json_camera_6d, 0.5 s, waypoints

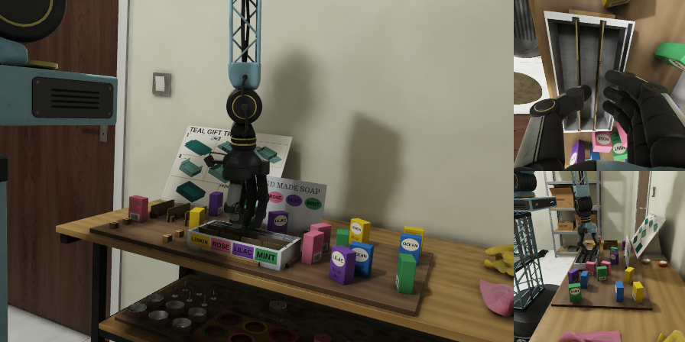R -33 118 1095, -1 97 24, 42 -21 88, 19, tips 0 -25 176, 30 17 178, 0 17 178, -30 18 178. Base. Camera 1155, 8 -99 -15
{"arm": {"position": [-0.033, 0.118, 1.095], "rotation": [-0.909, -0.111, 0.402, 0.417, -0.212, 0.884], "gripper": 0.019, "thumb": [0.000, -0.025, 0.176], "index": [0.030, 0.017, 0.178], "middle": [0.000, 0.017, 0.178], "ring": [-0.030, 0.018, 0.178]}, "base": [0.000, 0.000, 0.000]}

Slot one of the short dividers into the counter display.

{"arm": {"position": [-0.033, 0.110, 1.094], "rotation": [-0.909, -0.112, 0.402, 0.417, -0.209, 0.884], "gripper": 0.014, "thumb": [0.000, -0.020, 0.176], "index": [0.030, 0.017, 0.178], "middle": [0.000, 0.017, 0.178], "ring": [-0.030, 0.018, 0.178]}, "base": [0.000, 0.000, 0.000]}
